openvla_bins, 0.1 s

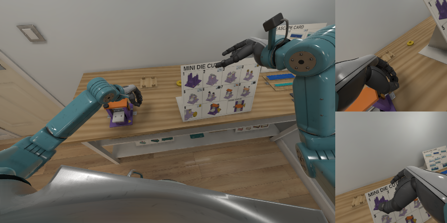R 190 -183 413, -66 6 74, 50 -71 50, 44, tips 15 6 124, 15 87 125, 6 44 74. L -147 -47 609, 28 56 78, -3 82 -58, 18, tips 15 -31 124, 23 -64 126, 6 -64 125. Base. Camera 1454, 0 -58 -82

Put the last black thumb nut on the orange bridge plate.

128 128 128 128 128 128 118 128 128 128 128 128 128 128 128 128 115 120 124 126 117 129 8 128 128 128 128 128 128 128 128 128 128 128 128
